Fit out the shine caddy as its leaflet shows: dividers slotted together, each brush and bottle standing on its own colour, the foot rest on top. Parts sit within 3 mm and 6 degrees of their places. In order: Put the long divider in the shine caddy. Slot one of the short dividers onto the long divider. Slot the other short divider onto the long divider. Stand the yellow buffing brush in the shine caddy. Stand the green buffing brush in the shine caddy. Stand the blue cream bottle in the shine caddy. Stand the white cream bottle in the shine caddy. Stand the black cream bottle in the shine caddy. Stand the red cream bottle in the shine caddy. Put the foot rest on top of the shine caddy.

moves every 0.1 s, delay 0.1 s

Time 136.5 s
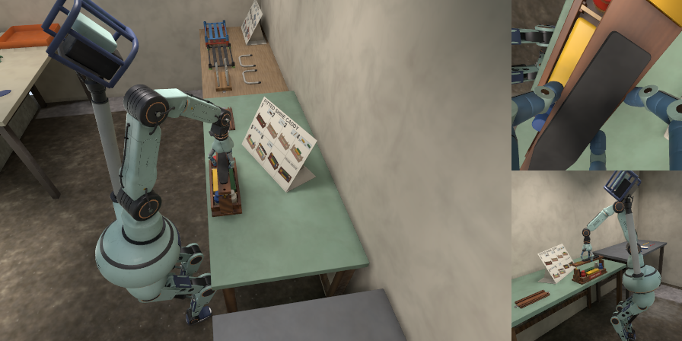C547 R463743492502600498599499516063t500454647i531520646m470519646e418629439

R499503497
R500504500
R500505500
R500506500
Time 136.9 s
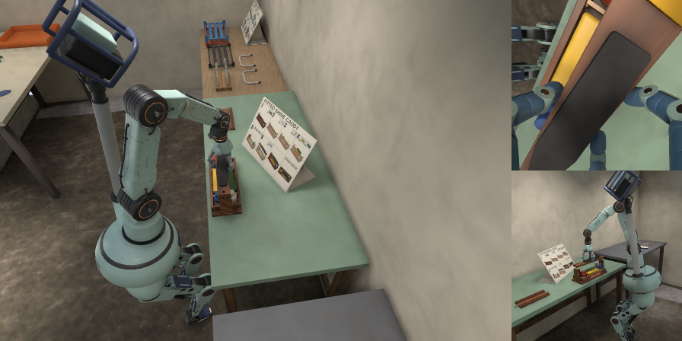C547 R463745491502600497599499516063t500454647i531520646m470519646e418628438

R500506500
R500507500
R500508500
R499508500
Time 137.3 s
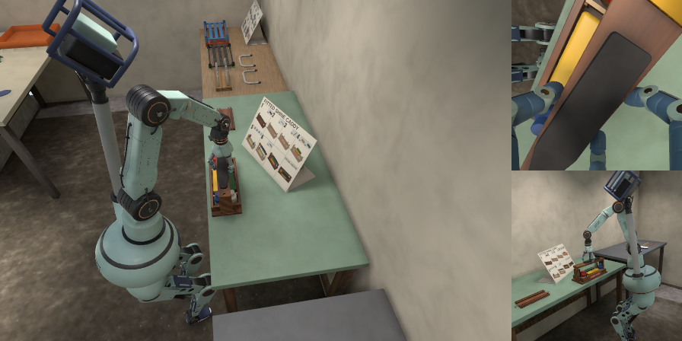C547 R463748491502600497599499516063t500455647i531520645m469519646e419629440

R499507500
hold
hold
R500499500
